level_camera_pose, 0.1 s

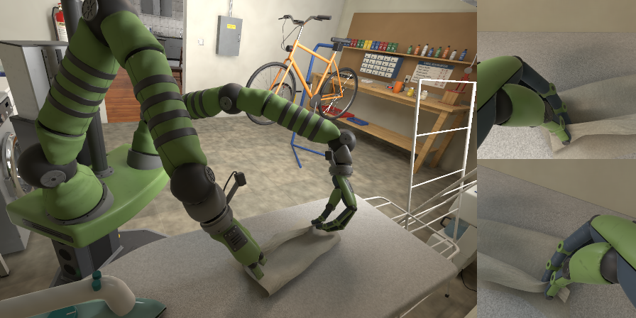R 80 456 386, 24 86 44, 63 20 -75, 0, tips 13 34 146, 24 47 145, 6 50 144. L 292 456 523, -47 87 -17, -63 -20 75, 2, tips 15 -29 147, 24 -45 144, 7 -47 145. Camera 1371, 6 46 88, 99 -12 0
R520614347524586544563520425000t500500500i500500500m500500500 L573614381453587483437480575002t500500500i500500500m500500500

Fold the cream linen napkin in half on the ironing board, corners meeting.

R520615347524586544563521425000t502507499i498494497m500497499 L573615381452586484438479575000t500492500i498506498m500503499
